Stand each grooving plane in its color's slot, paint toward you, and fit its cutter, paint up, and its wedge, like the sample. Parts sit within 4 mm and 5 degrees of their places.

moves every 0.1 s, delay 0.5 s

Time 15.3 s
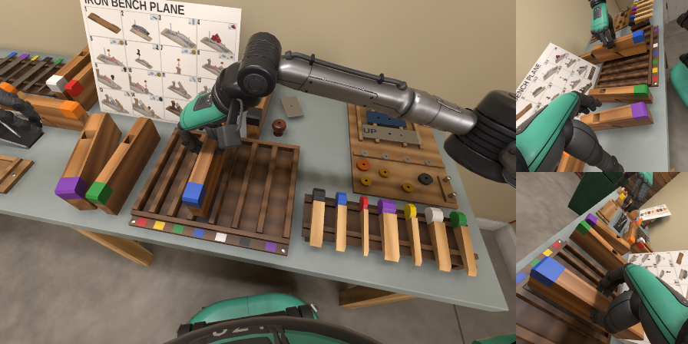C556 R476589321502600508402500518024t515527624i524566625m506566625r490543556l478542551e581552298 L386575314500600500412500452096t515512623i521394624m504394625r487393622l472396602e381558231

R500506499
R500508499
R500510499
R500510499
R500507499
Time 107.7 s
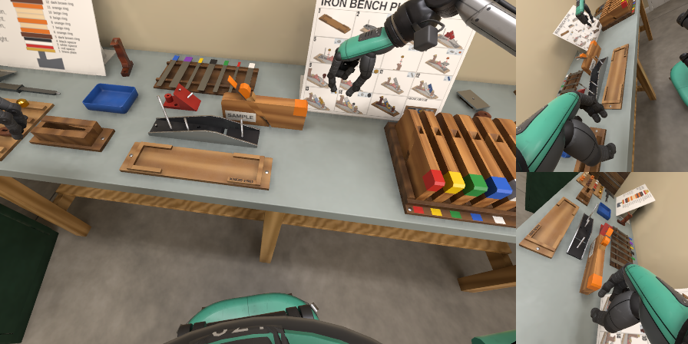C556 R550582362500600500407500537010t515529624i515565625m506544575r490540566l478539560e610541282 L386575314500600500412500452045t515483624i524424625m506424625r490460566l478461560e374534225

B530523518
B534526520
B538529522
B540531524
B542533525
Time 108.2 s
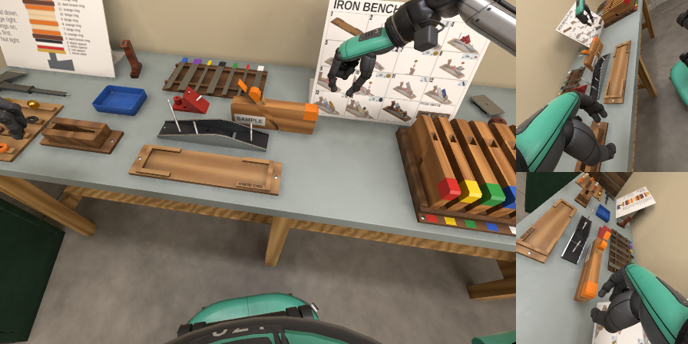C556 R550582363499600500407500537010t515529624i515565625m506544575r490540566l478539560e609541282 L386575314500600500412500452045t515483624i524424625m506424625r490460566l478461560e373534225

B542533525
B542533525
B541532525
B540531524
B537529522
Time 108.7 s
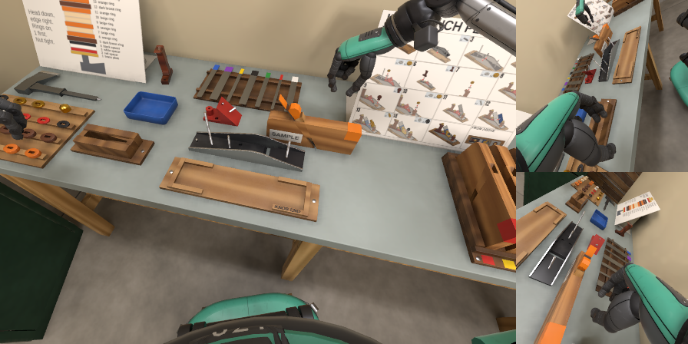C556 R550582362500600500407500537010t515529624i515565625m506544575r490540566l478539560e609541282 L386575314500600500412500452045t515483624i524424625m506424625r490460566l478461560e373534224

B534526520
B530523517
B525519515
B520515512
B515511509
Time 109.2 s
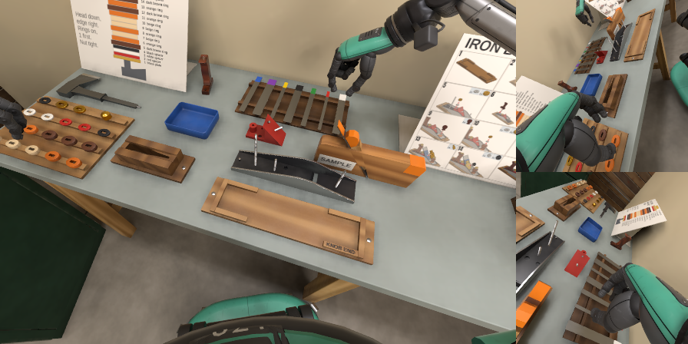C556 R550582362500600500407500537010t515529624i515565625m506544575r490540566l478539560e610540281 L386575314500600500412500452045t515483624i524424625m506424625r490460566l478461560e373534224

B509507505
hold
hold
hold
hold
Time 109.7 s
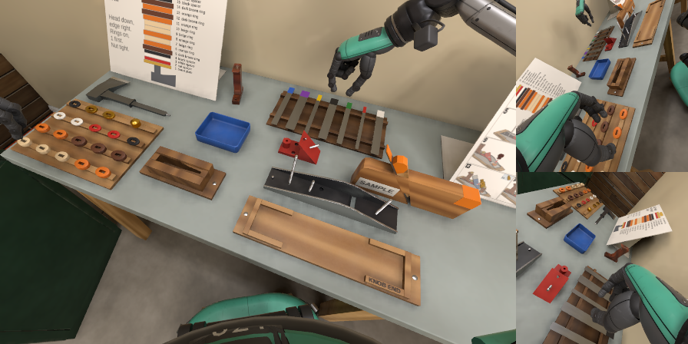C556 R550582362500600499407500537010t515529624i515565625m506544575r490540566l478539560e610540281 L386575314500600500412500452045t515483624i524424625m506424625r490460566l478461560e374534224

hold
R498503509
R497506518
R495512530
R494517536
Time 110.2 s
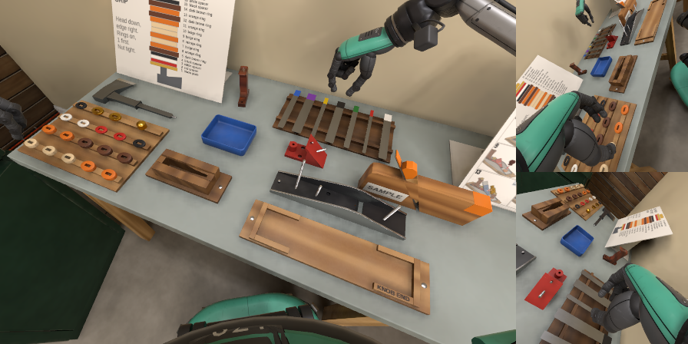C556 R550582362500600500407500537010t515529624i515565625m506544575r490540566l478539560e609541282 L386575314500600500412500452045t515483624i524424625m506424625r490460566l478461560e373534225

R494526533
R496534524501501499500
R499539513
R500538505
R500533501
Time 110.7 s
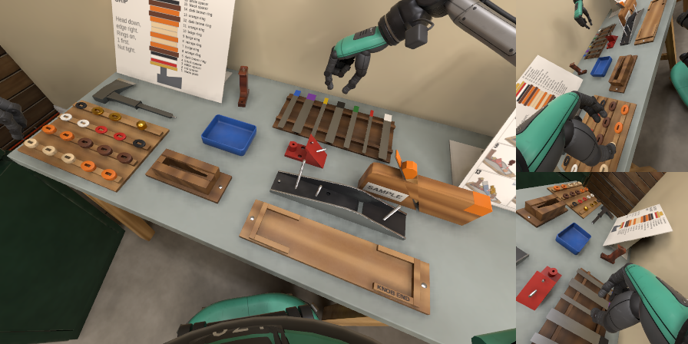C556 R549585369499600499407500537010t515529624i515565625m506544575r490540566l478539560e604542287 L386575314500600500412500452045t515483624i524424625m506424625r490460566l478461560e373534224

R500525500
R500513500
hold
hold
hold
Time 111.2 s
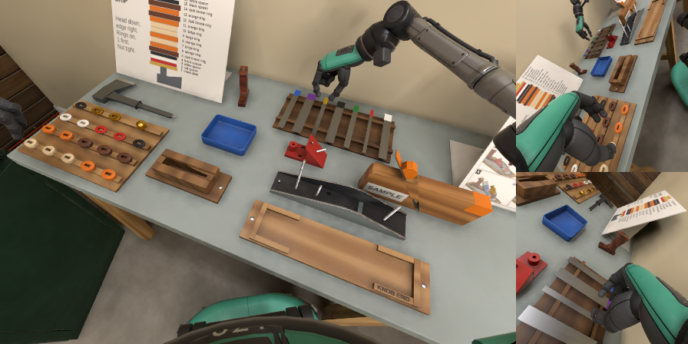C556 R547602379500600499407500538010t515529624i515565625m506544575r490540566l478539560e593548293 L386575314500600500412500452045t515483624i524424625m506424625r490460566l478461560e373534224

hold
R503510500e499500500
R505519500
R504523500
R501520499
R500514500
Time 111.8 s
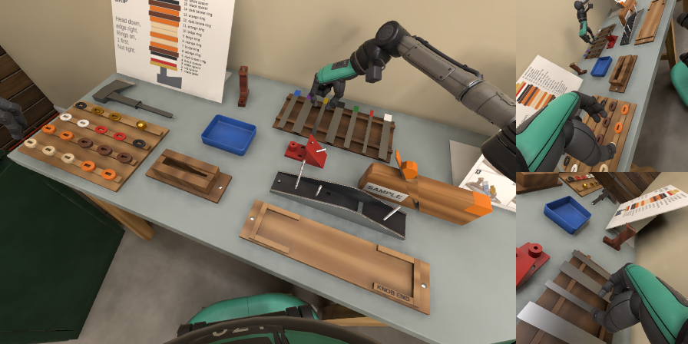C556 R547608379500600500407500538010t515529624i515565625m506544575r490540566l478539560e592551293 L386575314500600500412500452045t515483624i524424625m506424625r490460566l478461560e373534224

R500509500
R500503500
hold
hold
R500500500i500501501
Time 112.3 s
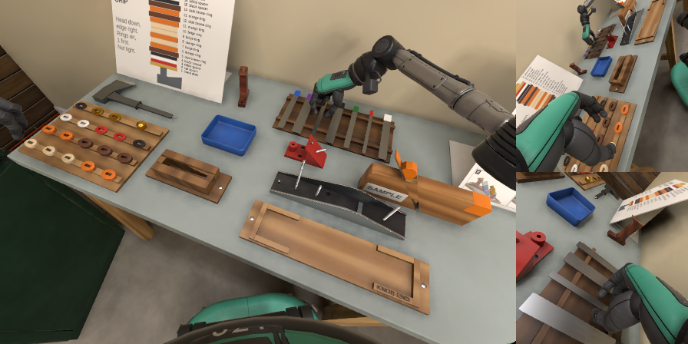C556 R548616379500600500407500538010t515529624i515565625m506544575r490540566l478539560e590553293 L386575314500600500412500452045t515483624i524424625m506424625r490460566l478461560e373534224

R500498500t500502500i500499500
R500497500t500504500i501496500
Rt500504500i501495500
Rt500504500i500496500
Rt500504500i500496500
Rt500504500i500496500
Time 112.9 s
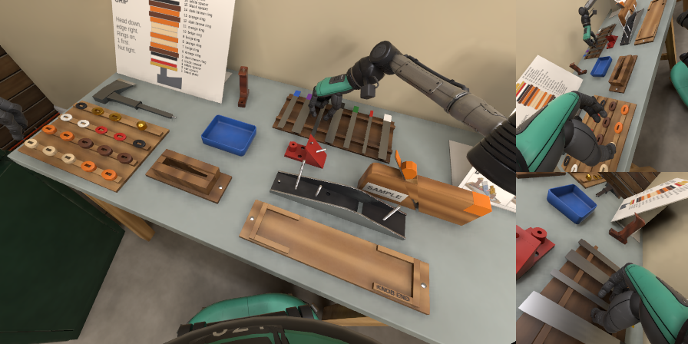C556 R548618379500600500407500538010t515529624i515564625m506544575r490540566l478539560e589554294 L386575314500600500412500452045t515483624i524424625m506424625r490460566l478461560e373534224

Rt499500500i500499500
Rt500504498i501496498m500500498r500500498l500500499
Rm500500497r500500497l501500497
R501500499t501506499i501495499m500500497
Rm500500497r500500497l501500497
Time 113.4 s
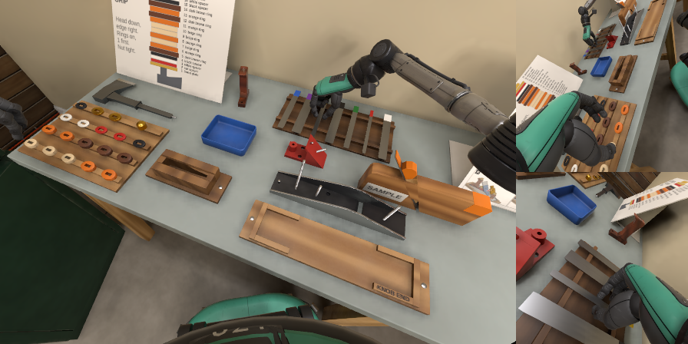C556 R548618379500600500407500538002t515534624i516559625m506543575r490540566l478539560e589554294 L386575314500600500412500452045t515483624i524424625m506424625r490460566l478461560e373534224

Rm500500497
R500500500m500500497r500501498l500501498
hold
R500495500
R500485500
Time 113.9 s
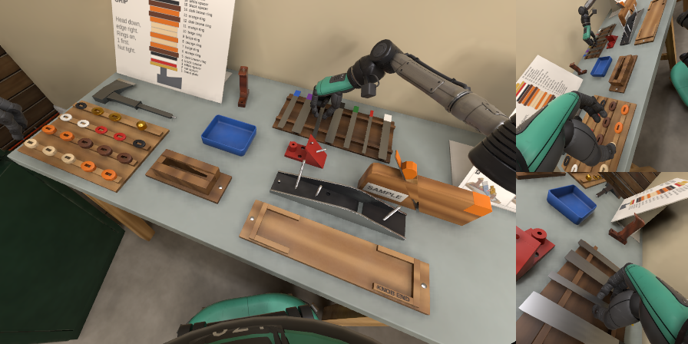C556 R548618379500600500407500538001t515535624i516558626m506544572r490540563l479539557e589554293 L386575314500600500412500452045t515483624i524424625m506424625r490460566l478461560e373534224

R502471498503498500500
R504458494507494500500
R508450490510491500500e529483486
R509446488511489500500e529481484
R512446488512488500500
R514449486513487501500
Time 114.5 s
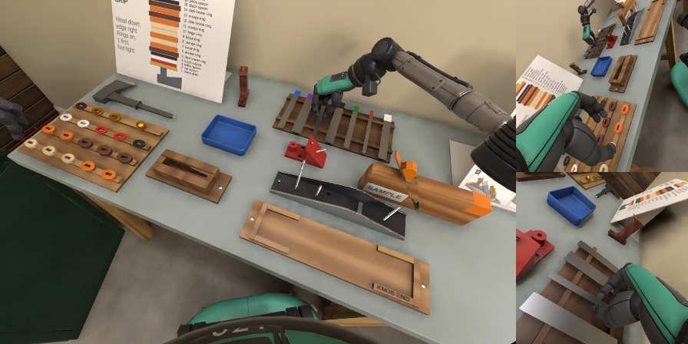C556 R548615379500600500407500538001t515535625i516558626m506544568r491541561l479540555e590553293 L386575314500600500412500452045t515483624i524424625m506424625r490460566l478461560e373534224

R519455484514487501500
R524465481515487500500
R530476480515487500500
R534484478514487500500
R536490477514487500500
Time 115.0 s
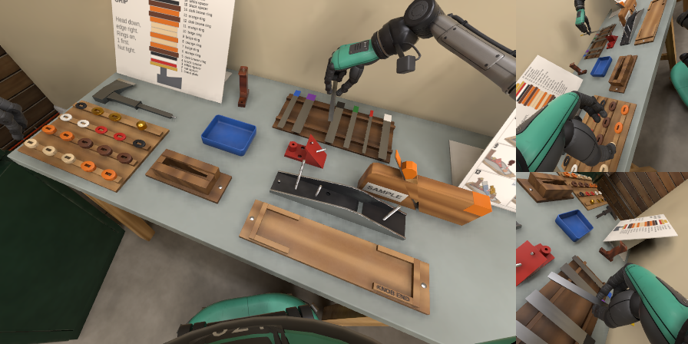C556 R552591376499599517403495523001t515535625i516558626m506544568r491541561l479540555e603545286 L386575314500600500412500452045t515483624i524424625m506424625r490460566l478461560e373534224

R538494477514486501500
R539496477514486501500
R540496476514486500500
R539496476514487500500
R539496477514487500500
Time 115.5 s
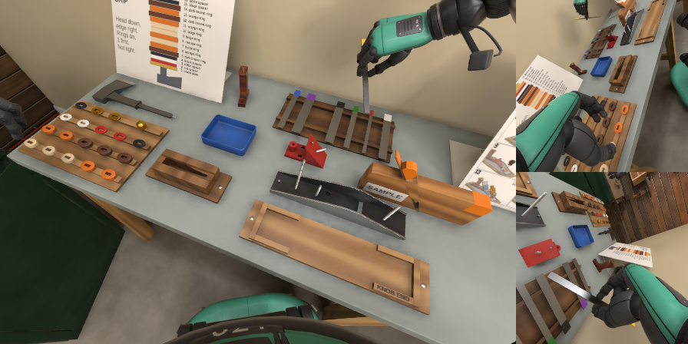C556 R565574368492591541400492499001t515535625i516558626m506544568r491541561l479540555e617540272 L386575314500600500412500452045t515483624i524424625m506424625r490460566l478461560e373534224

R535497480513489500500
R528497484510491500500
R517498490506494500500
R508499496503497500500
hold
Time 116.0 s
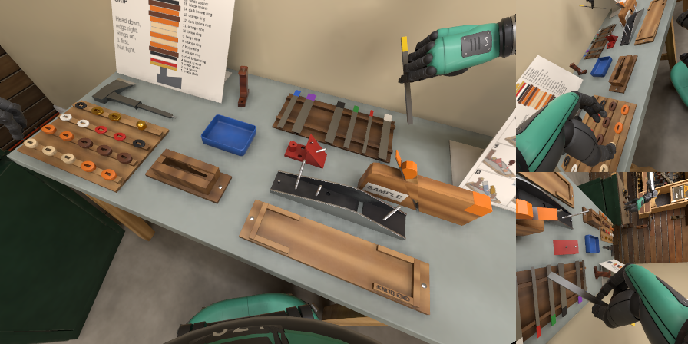C556 R583571356480578560404495474001t515535625i516558626m506544568r491541561l479540555e626531255 L386575314500600500412500452045t515483624i524424625m506424625r490460566l478461560e373534224

hold
hold
B500500497
B500499490
B500497478
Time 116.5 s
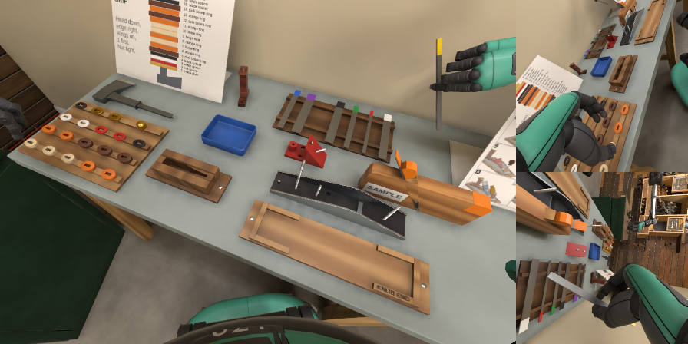C556 R595569350471567568408500461001t515535625i516558626m506544568r491541561l479540555e627525247 L386575314500600500412500452045t515483624i524424625m506424625r490460566l478461560e373534224

B499496465
B499495454
B498494444
B498492435
B498492427
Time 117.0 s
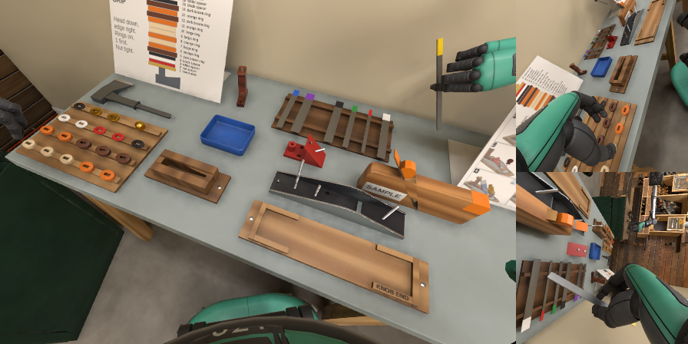C556 R595569350471567568408500461001t515535625i516558626m506544568r491541561l479540555e628525247 L386575314500600500412500452045t515483624i524424625m506424625r490460566l478461560e374534224

B498491421
B498491417
B498491416
B498491416
B498491418
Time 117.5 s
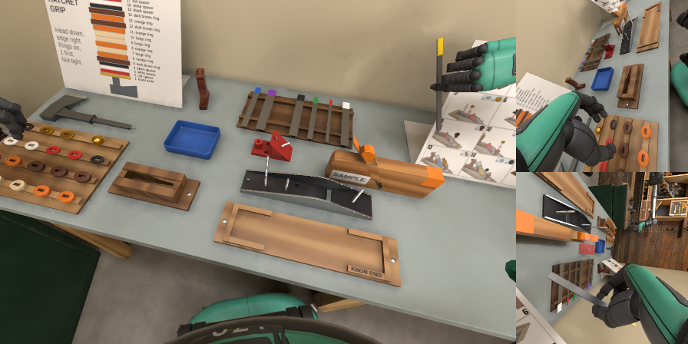C556 R595569350471567568408500461001t515535625i516558626m506544568r491541561l479540555e628525247 L386575314500600500412500452045t515483624i524424625m506424625r490460566l478461560e374534224

B498491423
B498492429
B498493436
Rt502505498r499500499 B499494445
B499495457
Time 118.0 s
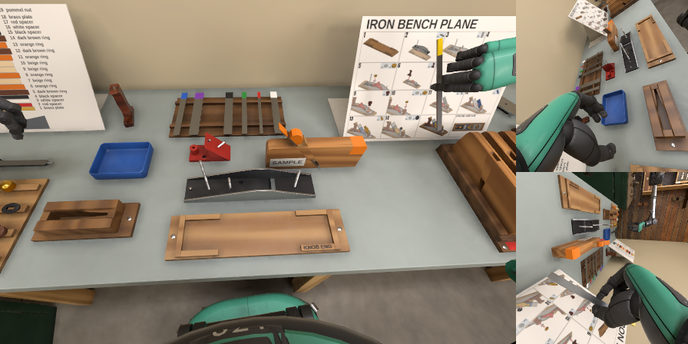C556 R595569350471567568408500461001t515535625i516558626m506544568r491541561l479540555e627525247 L386575314500600500412500452045t515483624i524424625m506424625r490460566l478461560e373534224

B499496468
B499498480
Rt499504499
hold
hold
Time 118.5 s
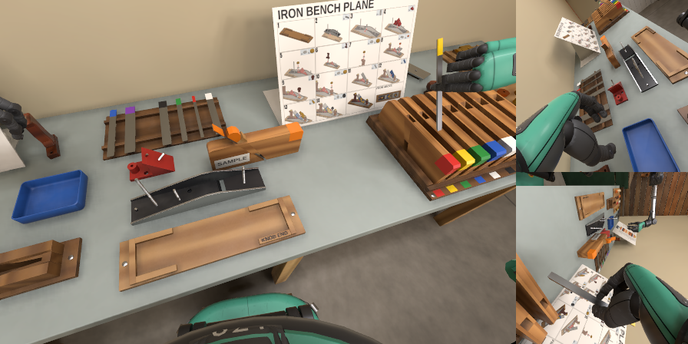C556 R595569350471567568408500461001t516535624i516558626m506544568r490541561l479540555e627525247 L386575314500600500412500453045t515483624i524424625m506424625r490460566l478461560e373534224

hold
hold
R500500511
R498499524
R496500540
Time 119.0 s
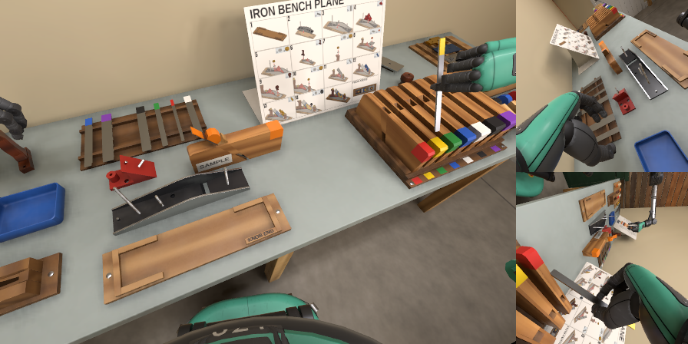C556 R595569350471567568408500461001t516535624i516558626m506544568r490541560l479540555e627525247 L386575314500600500412500452045t515483624i524424625m506424625r490460566l478461560e373534224

R496500551500501500500
R496502555
R496504552
R496511534
R497517515
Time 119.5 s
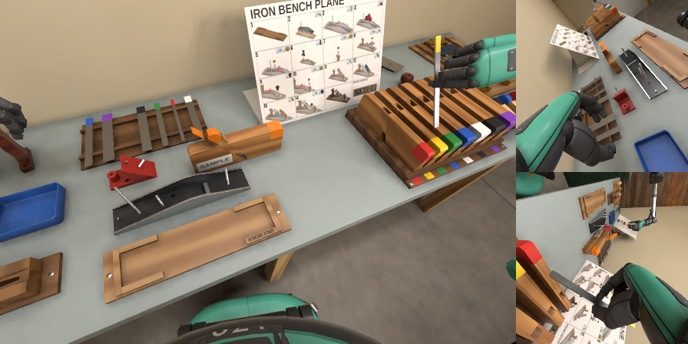C556 R595569355471567568408500461001t516535624i516558626m506544568r490541560l479540555e627529252 L386575314500600500412500452045t515483624i524424625m506424625r490460566l478461560e373534225

R501514502
hold
R501500500
hold
hold
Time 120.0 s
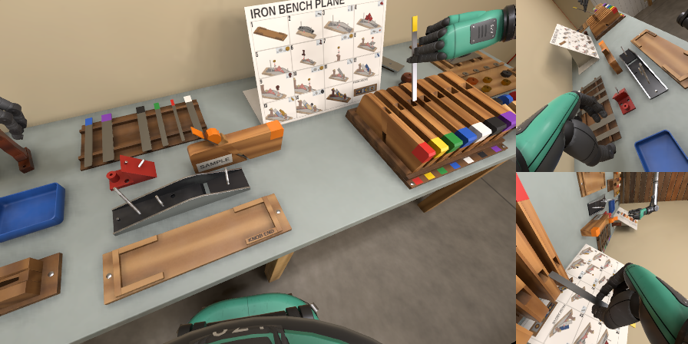C556 R592572378470567568408499461001t516535624i516558626m506544568r490541560l479540555e613543277 L386575314500600500412500452045t515483624i524424625m506424625r490460566l478461560e373534224

R498503502
R496506504
R495507504
R496505503e499499502
R496504502
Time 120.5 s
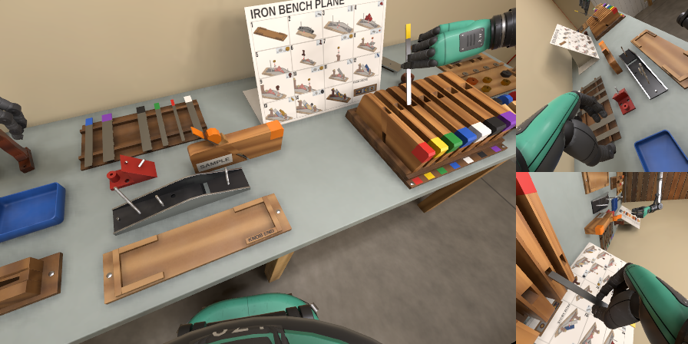C556 R592576379471567568408500462001t516535624i516558626m506544568r490541560l479540555e612544278 L386575314500600500412500452045t515483624i524424625m506424625r490460566l478461560e373534224

R497503502
R496503502
R497503502
R497503501
R498504501
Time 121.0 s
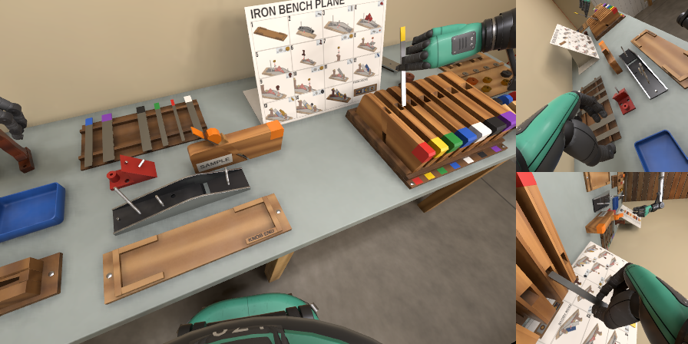C556 R591578380471567568408500461001t516535624i516558626m506544568r490541560l479540555e611544279 L386575314500600500412500452045t515483624i524424625m506424625r490460566l478461560e373534224

R499504499
R501505497
R503505495
R504506495
R503504496
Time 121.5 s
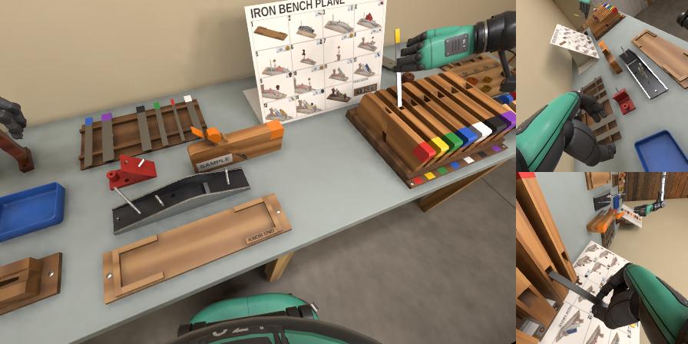C556 R589580381472567568408500462001t516535624i516558626m506544568r490541560l479540555e610545280 L386575314500600500412500452045t515483624i524424625m506424625r490460566l478461560e373534224

hold
hold
hold
R500504499499500500500
R501508497498499499500
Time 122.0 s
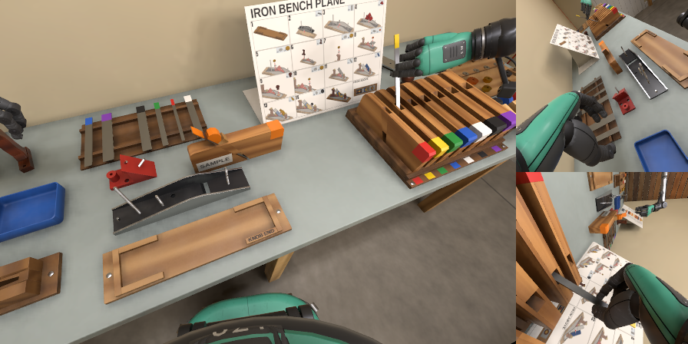C556 R590583380472567568408500462001t516535624i516558626m506544568r490541560l479540555e611546278 L386575314500600500412500452045t515483624i524424625m506424625r490460566l478461560e373534224

R503513493497498499500
R504516490
R505519487
R506519486
R506516487
R504512490
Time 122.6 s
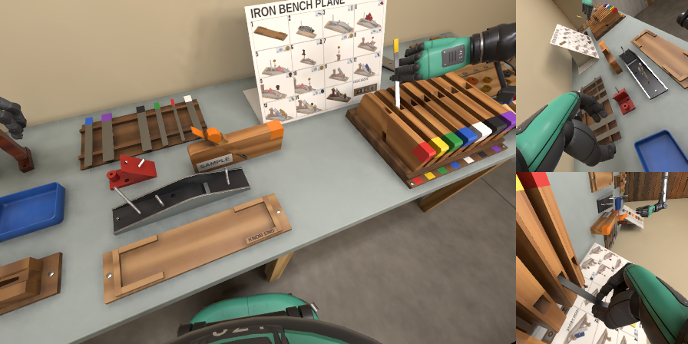C556 R590585379472568567408500461001t516535624i516558626m506544568r490541560l479540555e611546278 L386575314500600500412500452045t515483624i524424625m506424625r490460566l478461560e373534224

R502506494
hold
hold
hold
Lt500501500i500499501m500501500
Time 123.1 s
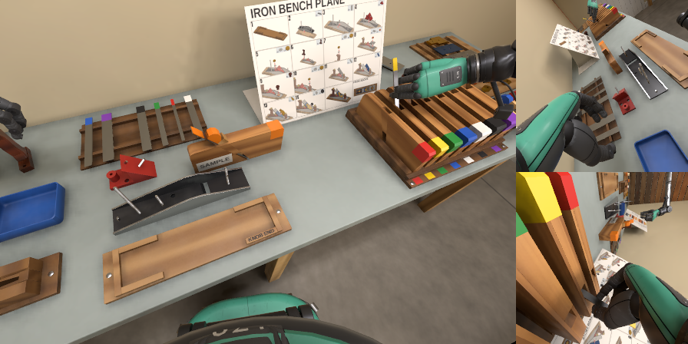C556 R593594373471570566408500460001t516535624i516558626m506544568r490541560l479540555e613549274 L386575314500600500412500452045t515483624i524424625m506424625r490460566l478461560e373534224

Lt500507501i498491502m500510495
Lt500517501i495481501m499525479
Lt500524499i493477498m500530460
Lt501521497i494481496m500518463
Li496490497m501506475
R500500500 Lt500506499m501501489
Lm501501494
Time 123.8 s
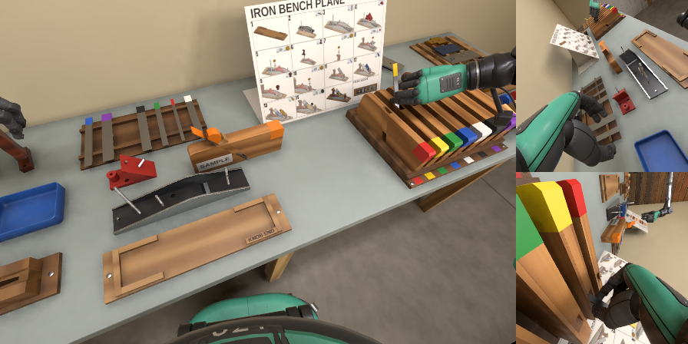C556 R593595372471570566408500460001t516535624i516558626m506544568r490541560l479540555e614549272 L386575314500600500412500452047t515485625i523420626m506427624r490460566l478461560e373534224

hold
hold
Rt500504499 L500500501
R500498499t500502500i500498500 L501500501
R502492494499500500500t500499500i500501500 L501500501
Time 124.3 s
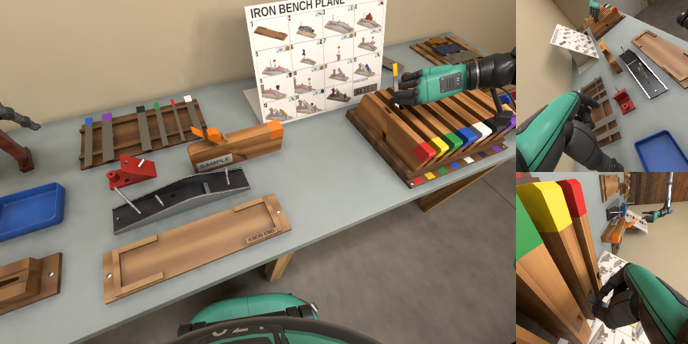C556 R593595372471570566408499460001t516535624i516558626m506544568r490541560l479540555e614549272 L386575314500600500412500452072t515512623i515395623m506456577r490460566l478461560e373534224

R504483489498500499500t500499500i500501500
R505470489492501497500t500498500i500502500
R502462492486502495500t500498500i500503500
R497466492484505495500t500497500i499505500m500500502r500500502l500500502e501483506
R493476490484508496500m500499503r500500503e503486500
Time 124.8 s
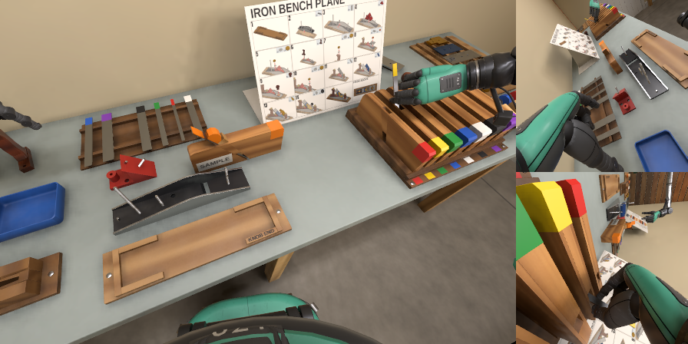C556 R593595371471570566408499460002t516534625i516558626m506544568r490541560l479540555e614549272 L386575314500600500412500452072t515513623i515394623m507457574r490460566l478461560e373534224

R492487486484511498500t499499500m500499504r500501503e506489493
R492492483485512499500m500500502r500500502l500500502
R491494483486513499500m500500502r500500502
R490495483486513499500m500501502
R490496483486513499500r500500502l501500501
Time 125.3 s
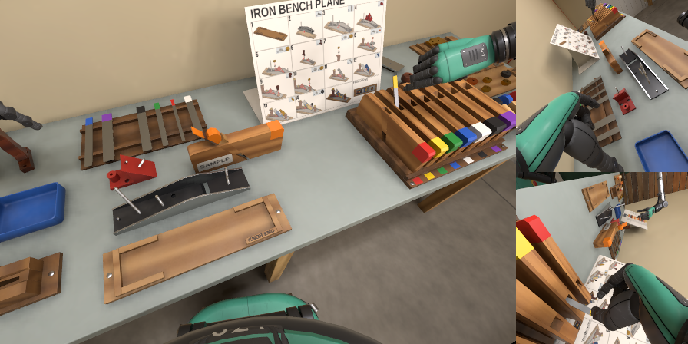C556 R594581366479582553406498465007t516531625i516563626m506544569r490541562l478540556e617543271 L386575315500600500412500452072t515513623i515394623m507457574r490460566l478461560e374534225

R491495483486513499500i500499499r500499501
R491495484486513499500l500499501
R491495484486513499500l500499501
R491496484486513499500
R492496484486513499500
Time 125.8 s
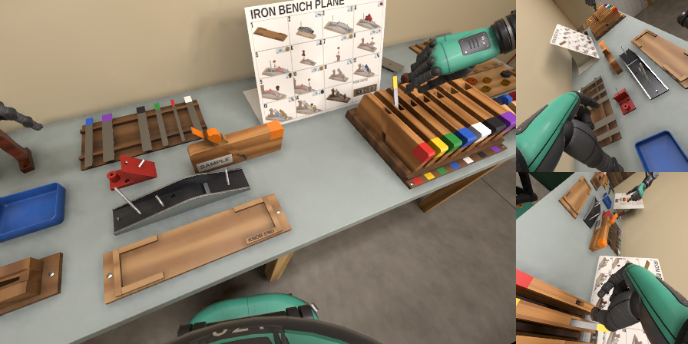C556 R590578357491594533401495486008t515530625i515564626m506543573r490541565l478540558e620538267 L386575315500600500412500452072t515513623i515394623m507457574r490460566l478461560e373534225

R493496487488511499500
R495497491492507499500
R498499495496504500500
hold
hold
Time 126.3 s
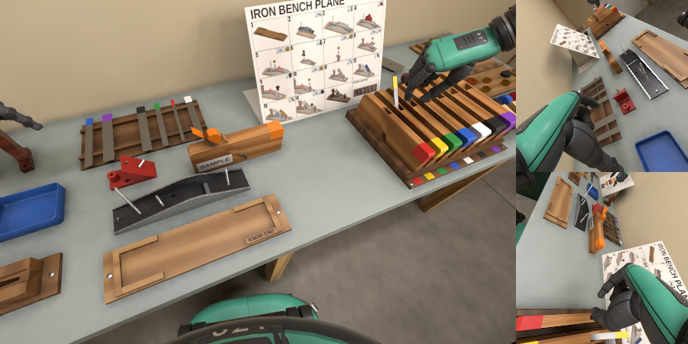C556 R586576348498599510401497511008t515530625i516563625m506544574r490540566l478539560e622535263 L386575315500600500412500452072t515513623i515394623m507457574r490460566l478461560e373534225

R500499500
hold
hold
hold
R500500500 L501500501
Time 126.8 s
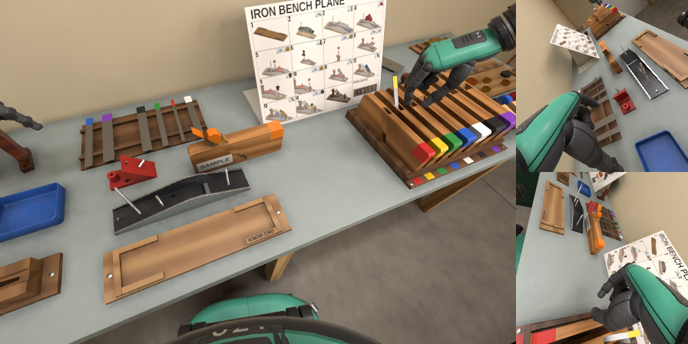C556 R584575345500600500402500520008t515530625i516563625m506544574r490540566l478539560e623534262 L386575315500600500412500452072t515513623i515394623m507457574r490460566l478461560e373534225

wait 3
R500499500 L500499499
hold
R500498500e500504501 L500498500e499505500
Re501509502 Le499509501
Re501514502 Le498514501
R500498500e501515502 L499498500e498516501
Re501517503 L500498500500499500500e498518502
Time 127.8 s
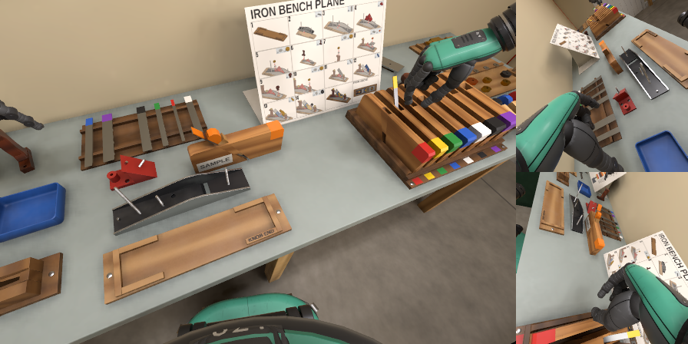C556 R584575345500600500402500520008t515530625i516563625m506544574r490540566l478539560e623534262 L387575315500600500412500452072t515513623i515394623m507457574r490460566l478461560e373534225

Re500518504 Le498518502
Re500518505 L500499499e499518503
R500500500e500516505 Le499517504
Re500514504 L500501500e499514504
Re500511504 Le499511504
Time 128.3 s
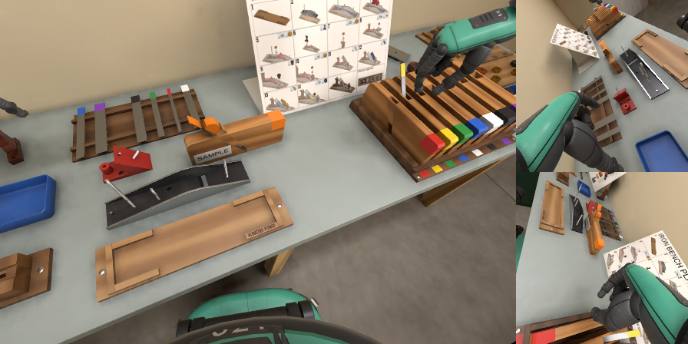C558 R585568342500600500402500520008t515530625i516563625m506544574r490540566l478539560e624532259 L387568312500600500412500452072t515513623i515394623m507457574r490460566l478461560e373531223

R500500500 L500500500
hold
R500500499
hold
hold
